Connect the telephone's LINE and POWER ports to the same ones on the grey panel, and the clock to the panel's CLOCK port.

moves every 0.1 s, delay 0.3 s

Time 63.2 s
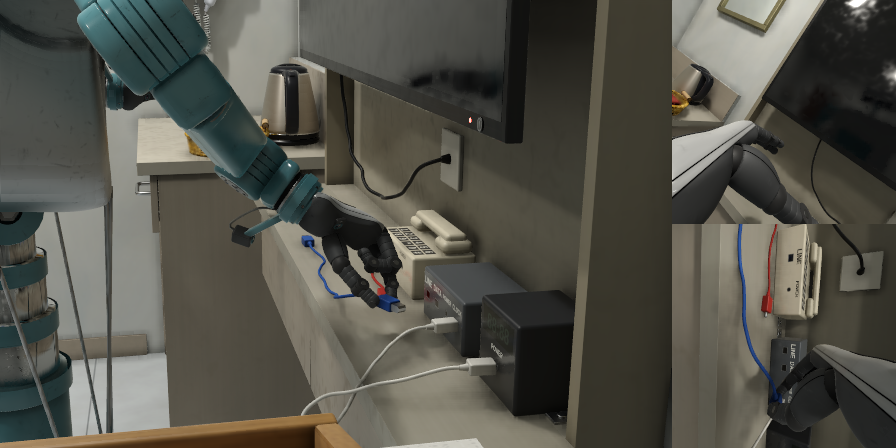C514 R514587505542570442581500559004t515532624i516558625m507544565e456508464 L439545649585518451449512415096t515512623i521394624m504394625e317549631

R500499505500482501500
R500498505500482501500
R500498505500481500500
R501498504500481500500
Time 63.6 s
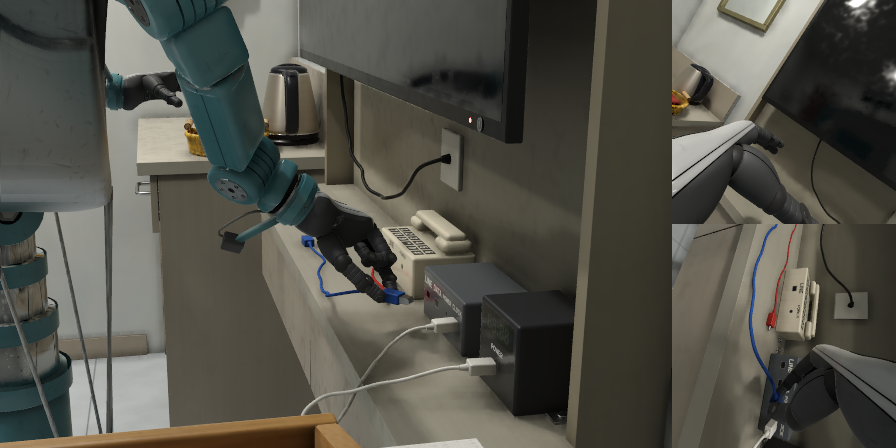C514 R515587508556570456561500579004t515532624i516558625m507545563e463495465 L439545649585518451449512415096t515512623i521394624m504394625e317549631

R501498504500481500500
R501498505500481500500
R501498505501481500500
R502498505501482500500
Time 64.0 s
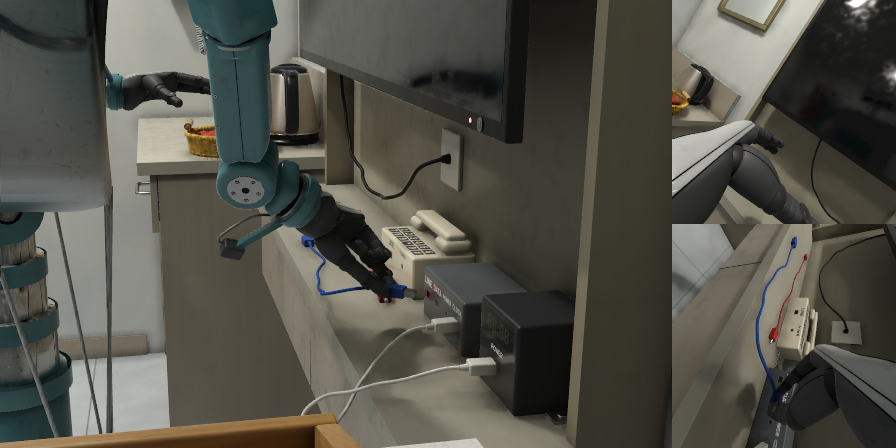C514 R515586511566571473537501593004t515532624i516558625m507545563e471485470 L439545649585518451449512415096t515512623i521394624m504394625e317549631

R502498506500482500500
R502498506500482500500
R502498506500483500500
R502499506500486500500
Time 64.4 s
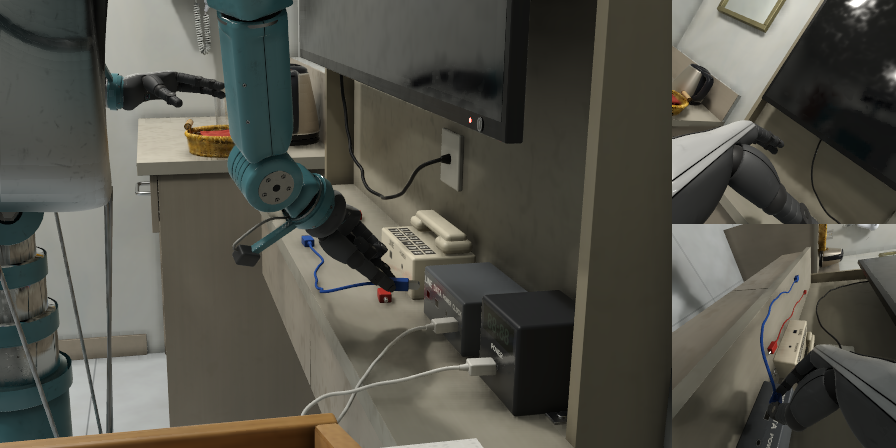C514 R516585514570571493510500600004t515532624i516558625m507545563e474481472 L439545649585518451449512415096t515512623i521394624m504394625e317549631

R501500506500490500500
R501500505500493500500
hold
hold
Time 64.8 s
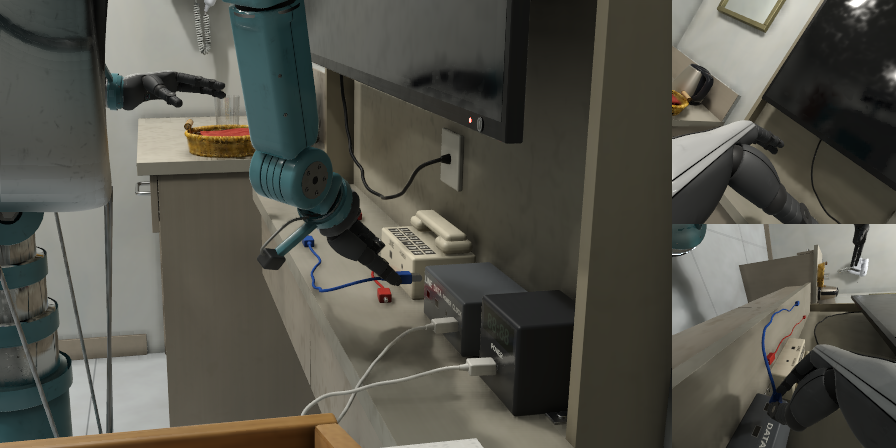C514 R517584517570571510486500599004t515532624i516558625m507545563e475480474 L439545649585518451449512415096t515512623i521394624m504394625e317549631

R500500501
hold
hold
hold
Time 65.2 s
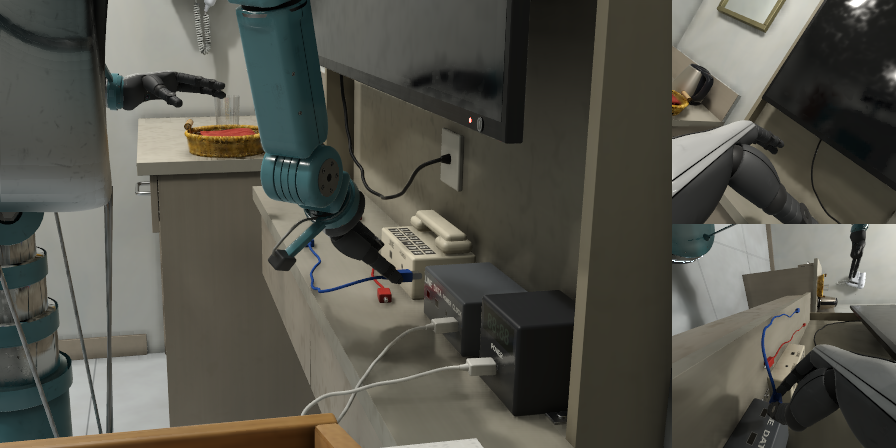C514 R517585519569571514480500598004t515532624i516558625m507545563e476480474 L439545649585518451449512415096t515512623i521394624m504394625e317549631

hold
R500503500
R501507501501500500500
R501513502503501501500
R502515502504501501500e483527487
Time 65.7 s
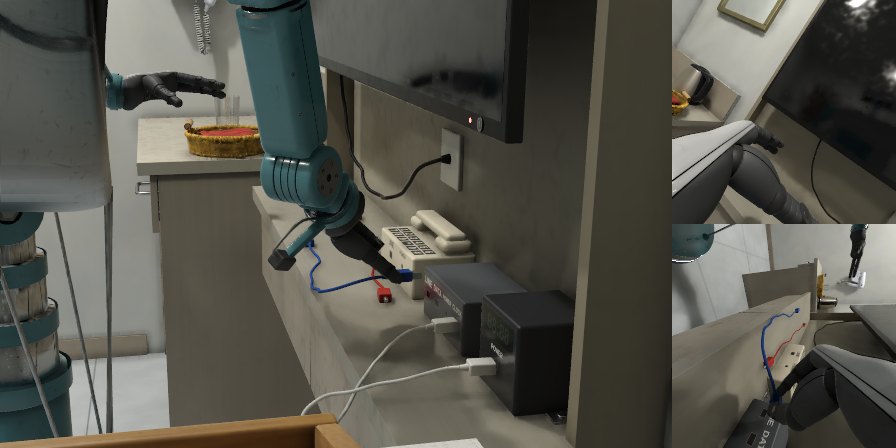C514 R517585519569571514480500598004t515532624i516558625m507545563e476480474 L439545649585518451449512415096t515512623i521394624m504394625e317549631

R503512498502501500500e493517496
R504507499e507505507
R504503502e512500510
R504501502501500500500e510499509
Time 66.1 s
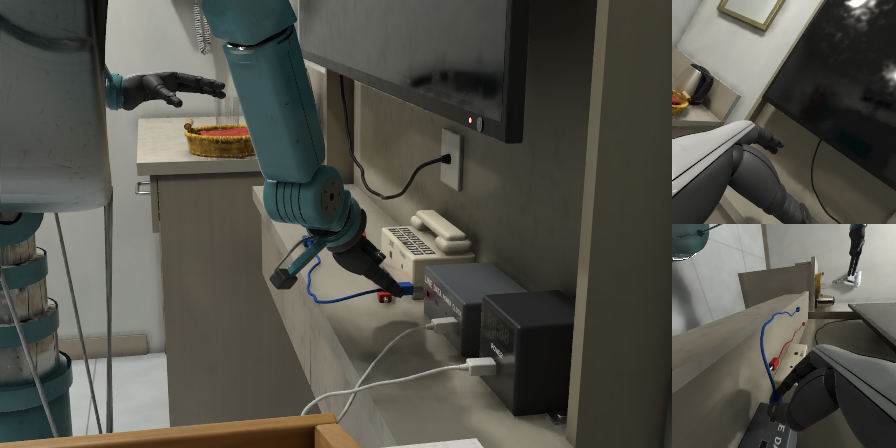C514 R517590519569571516481496598004t515532624i516558625m507545563e471488470 L439545649585518451449512415096t515512623i521394624m504394625e317549631

R504500501e513497512
R504500501e515495515
R505500500499501500500e506498506
R504499499e495502495
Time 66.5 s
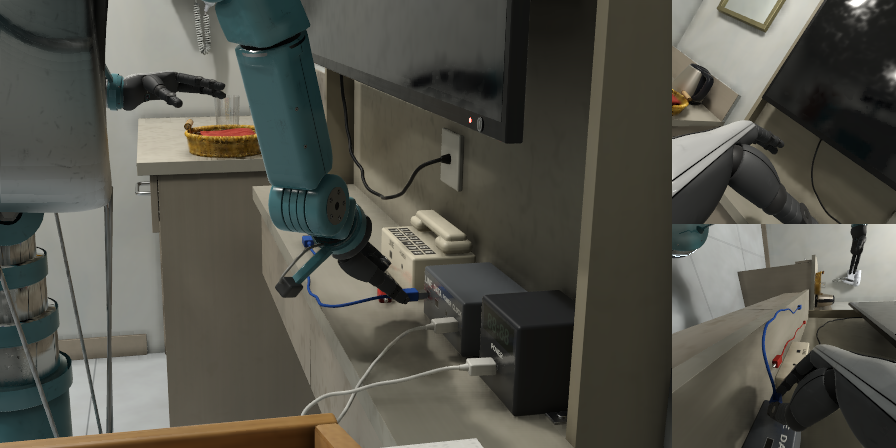C514 R519591520569570516481496598004t515532624i516558625m507545563e475489473 L439545649585518451449512415096t515512623i521394624m504394625e317549631

R503499499e493502493
R502499500500500499500
R502500500
hold
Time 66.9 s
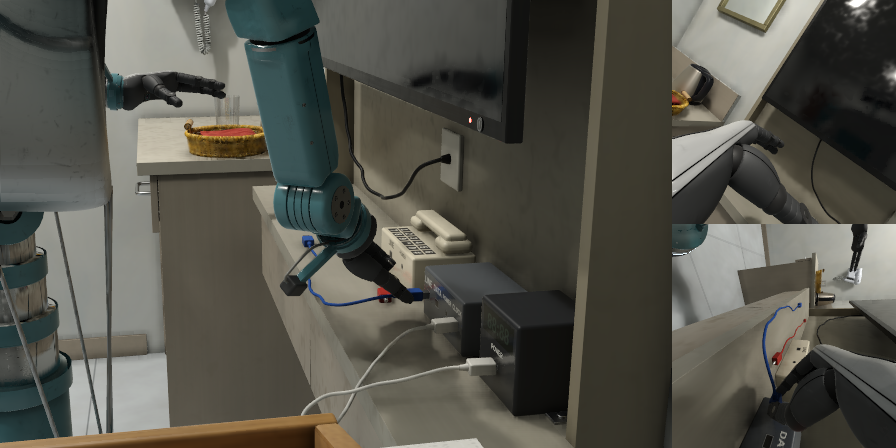C514 R520591520569571516482496598004t515532624i516558625m507545563e477488475 L439544649585518451449512415096t515512623i521394624m504394625e317548631

hold
Rt503521493i504480492
Rt504531486i506470485
R503500500500499500500t504533485i505468483
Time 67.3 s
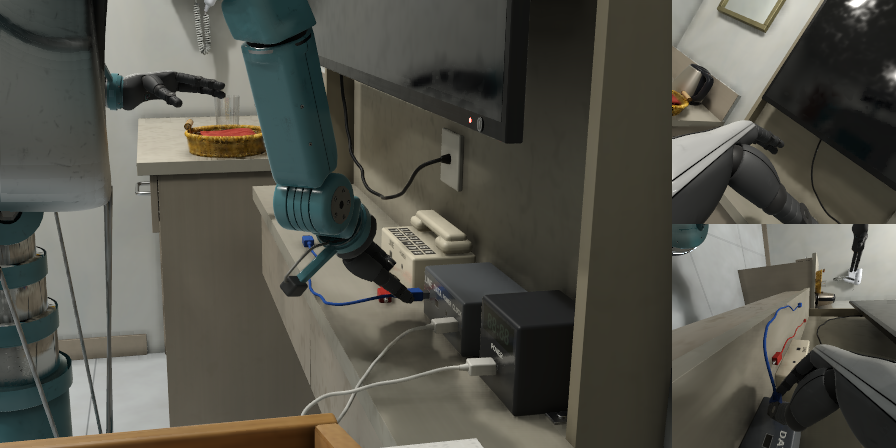C514 R520591520569570516482496598004t515532624i516558625m507545563e476489474 L439545649585518451449512415096t515512623i521394624m504394625e317549631

R503500501499499500500t503534484i502467482
R506499501499499500500t505533485i505467482e508496508
R508498501499499499500e513496513
R508499500e512496513
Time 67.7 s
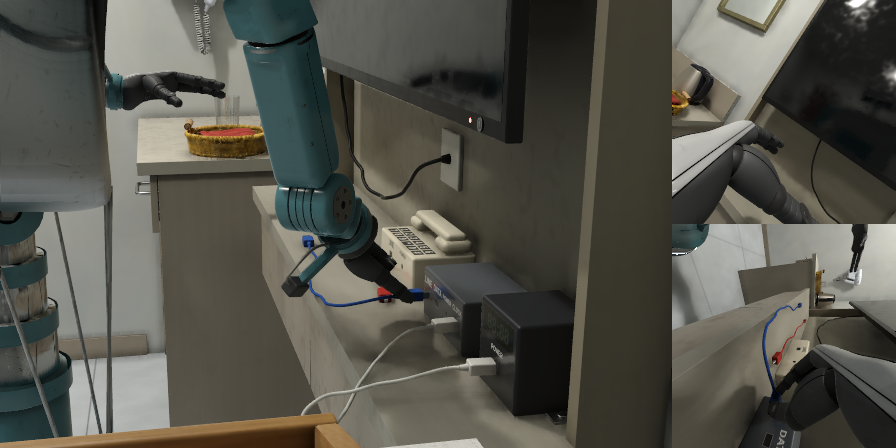C514 R521591519569570516481496598003t515533624i517558625m507545563e476489474 L439545649585518451449512415096t515512623i521394624m504394625e317549631

R507499500e508497509
R507499500500500499500e504498505
hold
R503499500501501499500
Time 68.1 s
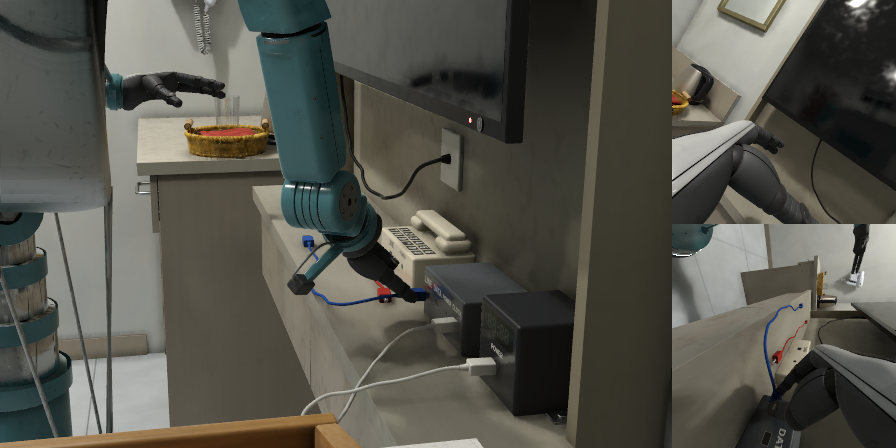C514 R522591520569571516479498598003t516533624i516558625m507545563e480487478 L439544649585518451449512415096t515512623i521394624m504394625e317549631

R499500499501503499500
R498500499
hold
hold
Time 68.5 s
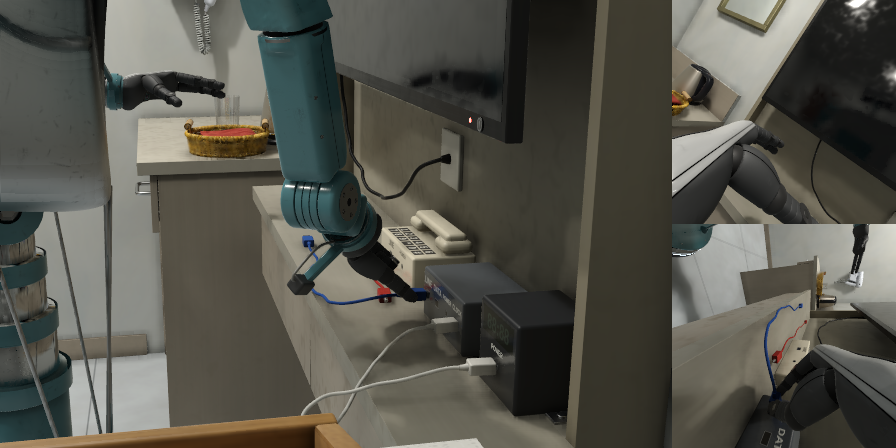C514 R522591520569570516480497598003t516533624i516558625m507545563e481487479 L439545649585518451449512415096t515512623i521394624m504394625e317548631

R500500499497500500500t505531486i506469484
R499500499495500501500t504524491i504476489m500501499
Rt503516495i503483494
Rt503512497i502487496
Rt502509498i501490497
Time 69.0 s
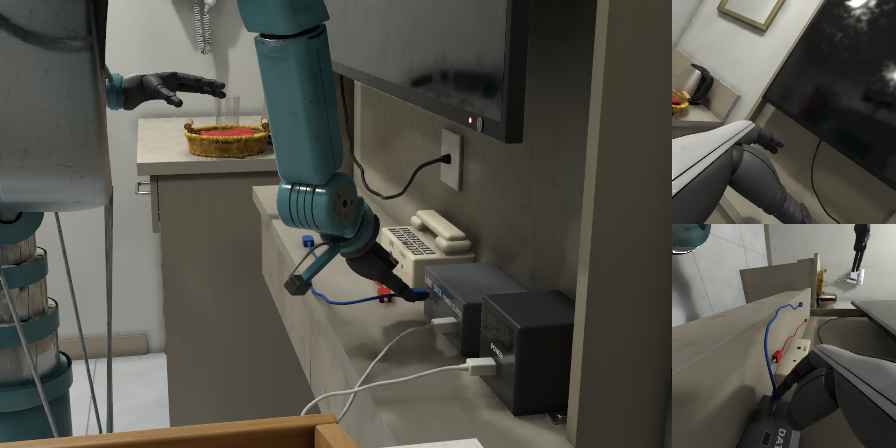C514 R521591520570570515481499598004t515533624i516558625m507545563e480487478 L440545649585518451449512415096t515512623i521394624m504394625e317549631

R499500499499500500500t501507498i500491497
R499500498499497501500t501506498i500493497m500499501
R499500498499494502500t501505499i500494498m500499502
R499500498499493502500t501504499i500495499m500499503
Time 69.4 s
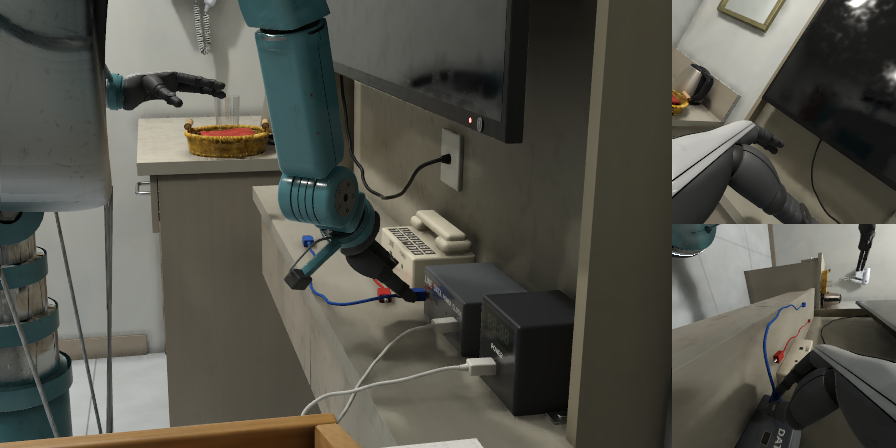C514 R521591520569571513481501598005t516532624i517559626m507546562e480486478 L439545649585518451449512415096t515512623i521394624m504394625e317549631

R499500498498492502500m500499503
R499500498498492503500t501503499m500499503
R499500498499492503500i501495498m500500503
R499500498499492502500
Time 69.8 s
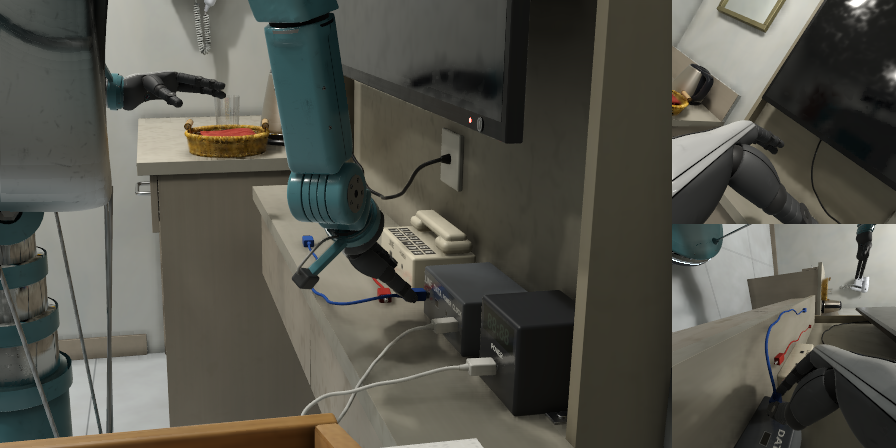C514 R521591519567572517474502597006t516531624i516560626m507545564e482485481 L440545649585518451449512415096t515512623i521394624m504394625e317549631

R499499499499492502500t501503499m500500502
R499499499499492503500
R499500499499492503500i500496499m500500502
R499500499498492502500e504501506
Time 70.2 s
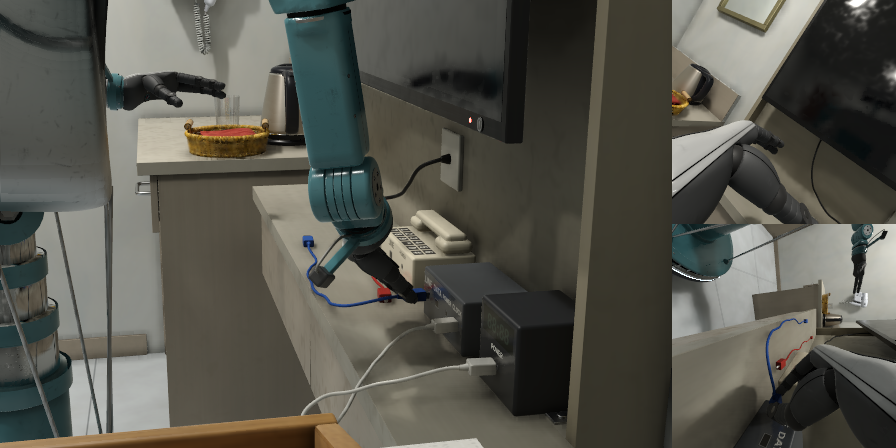C514 R521591519562575523462503593006t516531624i516559626m507544567e486483486 L440545649585518451449512415096t515512623i521394624m504394625e317549631

R499499499498492502500i500497499e502500503
R499499500499492503500e498502496
R500499500499492503500e494505489
R500499499499494502500i500498500e491505485
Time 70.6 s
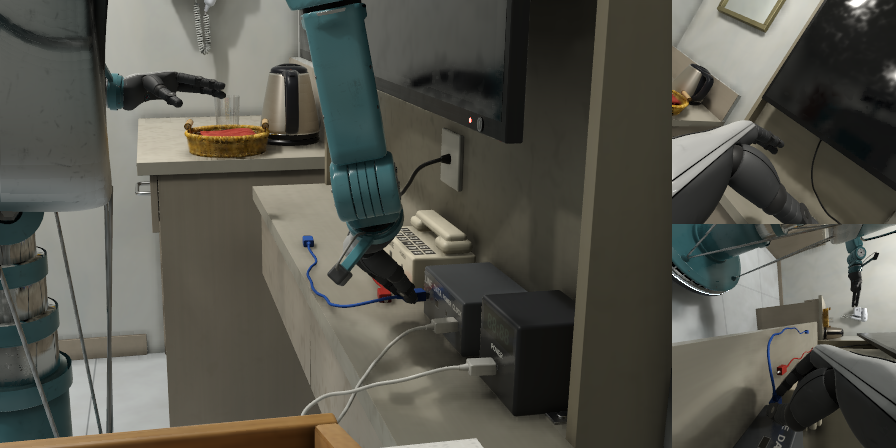C514 R520591519556578529451503587006t516530624i516559626m507544569e488483490 L440545649585518451449512415096t515512623i521394624m504394625e317548631

R501499499499496501500t499501500i501497500e489504484
hold
R501500499i500497499
Rt499502500
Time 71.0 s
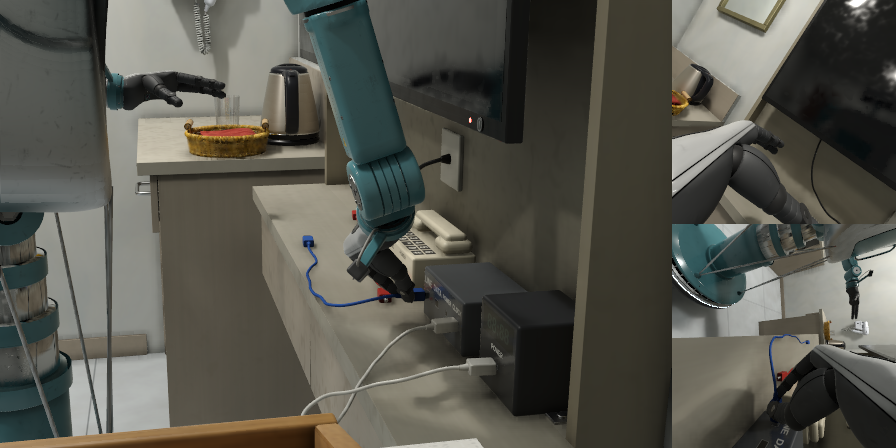C514 R520591519549580533442502581004t517532624i516558625m507544569e486484486 L439544649585518451449512415096t515512623i521394624m504394625e317549631

hold
Rt499504499i500496499
R500500501501503499500t499504499i501495499m500500499
R499500501501506498500t499504499
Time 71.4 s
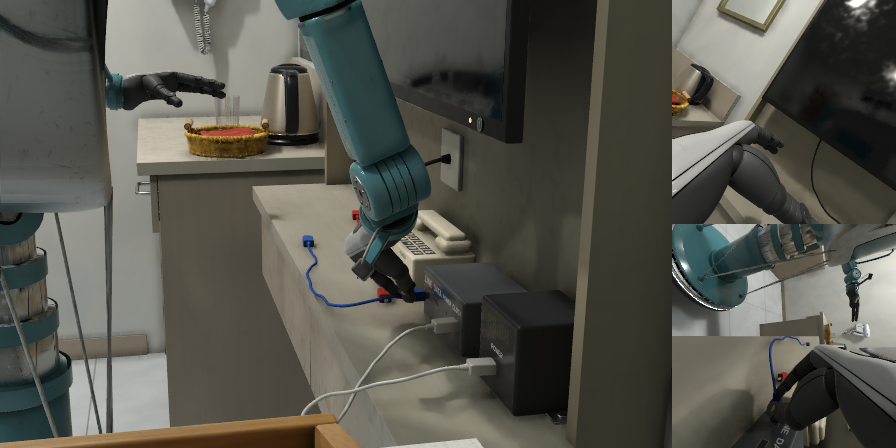C514 R520591518549581534441502580004t516532624i516557625m507544569e485485484 L439545649585518451449512415096t515512623i521394624m504394625e317549631

R499500501500508497500t499505499m500500498e493498491
R499501501500509498500i501494498
R499501501501508498500m500500498
R498501500501508497500
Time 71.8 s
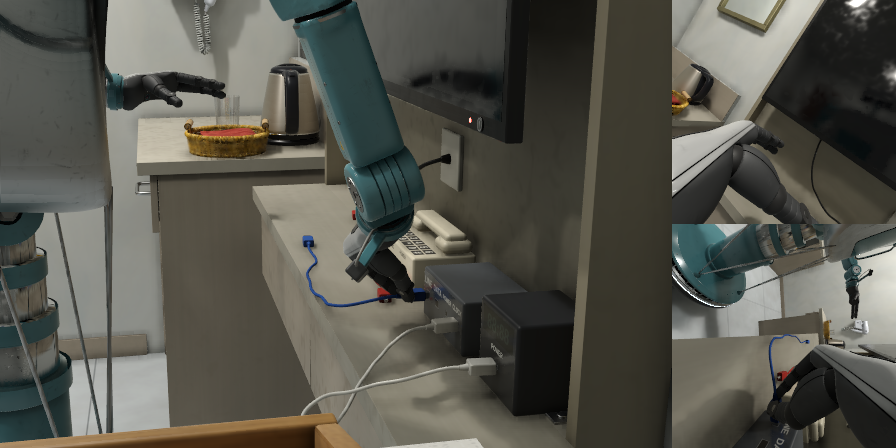C514 R520591518551580532444502583003t516533624i516557626m507544569e483485482 L439545649585518451449512415096t515512623i521394624m504394625e318549631

R498500500500508497500
R498500500500508498500
R499500500500508498500
R499501500501509498500
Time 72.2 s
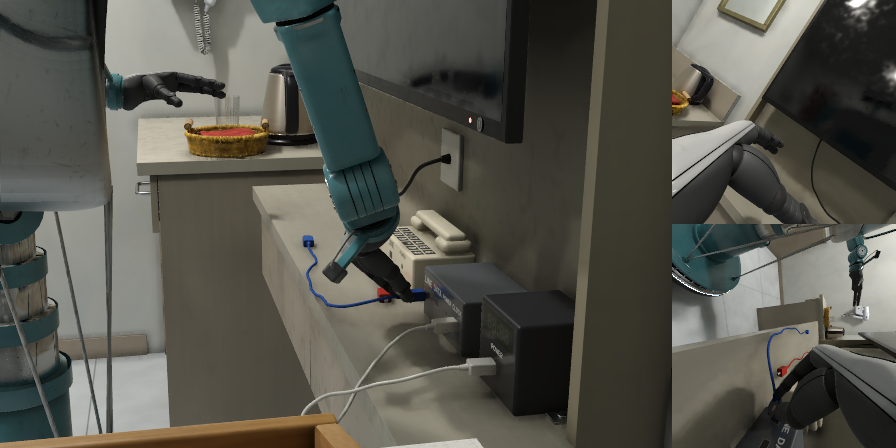C514 R519591519558578526455504589003t515532624i516556625m507544567e479485477 L439545649585518451449512415096t515512623i521394624m504394625e317548631

R499501500501508498500
R499500501501508498500
R499500501500508497500e487507489
R499500501500508497500
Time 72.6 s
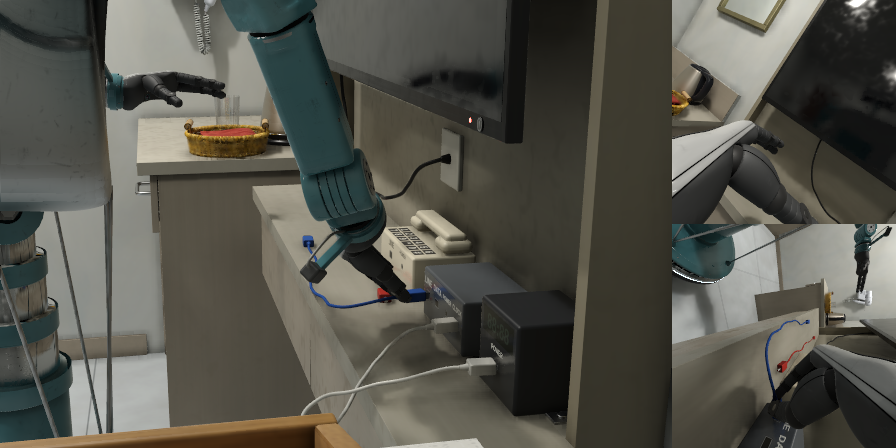C514 R519591518563576519467505594001t515534624i516555625m507544567e473487471 L439545649585518451449512415096t515512623i521394624m504394625e317548631

R499500501501508498500
R499501501501508498500
R499501501501508498500
R499501501500508498500
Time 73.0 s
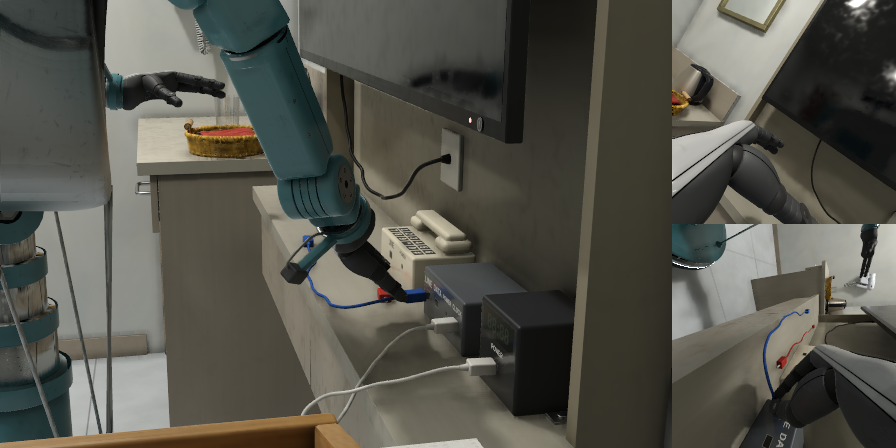C514 R519591518567573511478505597000t515536623i517554625m507544567e468490467 L439544649585518451449512415096t515512623i521394624m504394625e317548631

hold
hold
R500500499t501503499
Ri500496499
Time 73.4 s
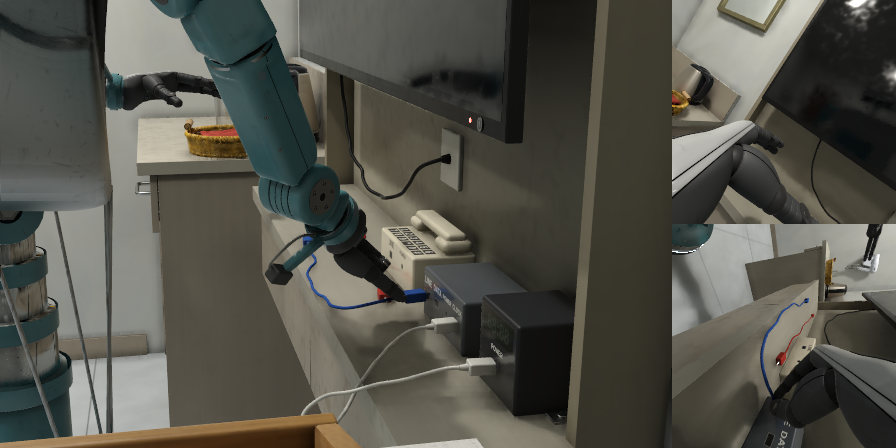C514 R518591519570571504490504599000t515536624i517554625m507544567e465492466 L439545649585518451449512415096t515512623i521394624m504394625e317548631

Rm500500499
Rt501504499i501494498e503499501
R501500501502501500500t502509497i502490496m500500498
R501501503504501501500i502489496e495507498
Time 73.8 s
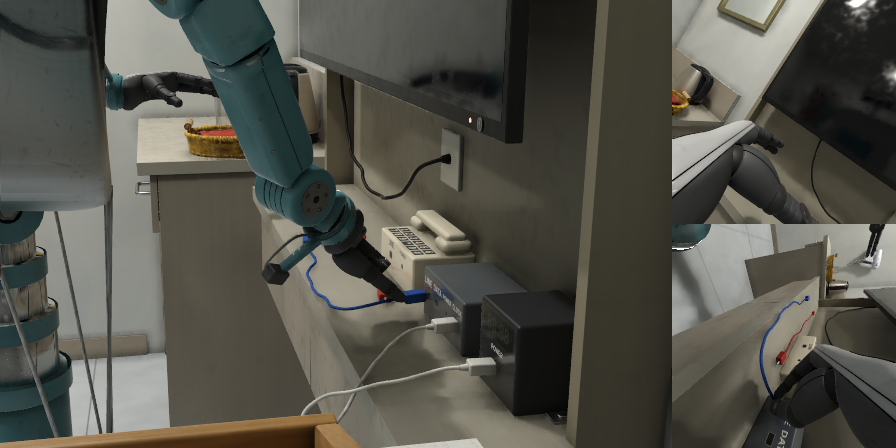C514 R518591519571571503491505600000t515536623i517554625m507544567e466492466 L439545649585518451449512415096t515512623i521394624m504394625e317548631

R504500502503500500500t502510497i502489496m500501498
R508500501501499500500t502512497i502487495
R511498502500498500500t502514495i502485493
R514498502t501517494i502483492m500500499
